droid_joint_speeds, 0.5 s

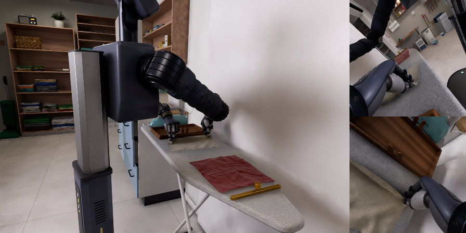R joints 60 -2 -62 55 55 -82 -26, 566 48 909, -11 -39 -91, 24 88 -41, 0, tips 15 39 125, 22 49 125, 6 49 126, -11 43 56, -22 42 51. L joints 32 55 -61 108 117 -57 -84, 342 109 911, -10 -40 -91, 24 88 -41, 0, tips 14 -39 125, 24 -47 125, 6 -48 126, -10 -43 56, -22 -42 51. Torso joints 781. Base. Camera -295 -763 1289, 59 78 -23, 80 -60 3

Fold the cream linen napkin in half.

[0.05, -0.07, -0.11, -0.15, 0.08, 0.10, -0.01, 1.00, 0.000, 0.000, 0.000, 0.000, 0.000, 0.000, 0.000, 0.000, 0.000, 0.000, 0.000, 0.000, 0.000, 0.000, 0.000, -0.03, 0.02, 0.01, -0.07, 0.05, -0.04, -0.11, 0.99, 0.000, 0.000, 0.000, 0.000, 0.000, 0.000, 0.000, 0.000, 0.000, 0.000, 0.000, 0.000, 0.000, 0.000, 0.000, 0.001, 0.000, 0.000, 0.000]
